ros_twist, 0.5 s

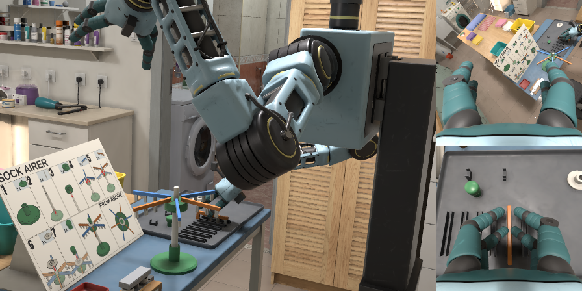R 461 -244 50, 66 0 -75, 0 -100 0, 14, tips 19 -15 131, 19 15 131, -19 9 129, -19 -9 129. L 367 380 563, 68 -47 -56, -71 -62 -33, 112, tips 19 66 131, 19 -66 131, -19 -66 131, -19 66 131. Base. Camera -215 1207 614, 40 -89 -22, -91 -42 5

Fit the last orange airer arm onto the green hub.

right_twist: {linear: {x: -0.014, y: 0.134, z: 0.164}, angular: {x: 0.00, y: 0.00, z: 1.20}}
right_gripper: {position: 0.014}
right_thumb: {thumb_x: 0.000, thumb_y: 0.000, thumb_z: 0.000}
right_index: {index_x: 0.000, index_y: 0.000, index_z: 0.000}
right_middle: {middle_x: 0.000, middle_y: 0.000, middle_z: 0.000}
right_ring: {ring_x: 0.000, ring_y: 0.000, ring_z: 0.000}
left_twist: {linear: {x: 0.000, y: 0.000, z: 0.000}, angular: {x: 0.00, y: 0.00, z: 0.00}}
left_gripper: {position: 0.112}
left_thumb: {thumb_x: 0.000, thumb_y: 0.000, thumb_z: 0.000}
left_index: {index_x: 0.000, index_y: 0.000, index_z: 0.000}
left_middle: {middle_x: 0.000, middle_y: 0.000, middle_z: 0.000}
left_ring: {ring_x: 0.000, ring_y: 0.000, ring_z: 0.000}
cmd_vel: {linear: {x: 0.000, y: 0.000}, angular: {z: 0.000}}
